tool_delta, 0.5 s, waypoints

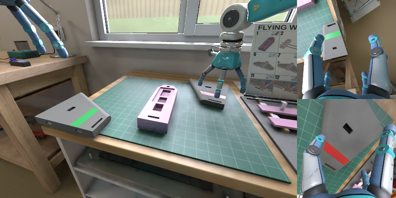R 265 175 433, 7 99 7, 85 -2 -53, 125, tips 0 -69 123, 96 0 109, 0 69 124, -96 0 108. L -237 32 242, 0 100 0, 19 0 -98, 126, tips 0 73 123, 73 0 123, 0 -73 123, -73 0 123. Base. Head 3 28. Camera 231, 0 46 89, 100 0 0

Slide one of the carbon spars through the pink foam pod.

R503511499500499514499i501500500m500500500r501500500 L500500500i500500500m500500500r500500500 B500500500
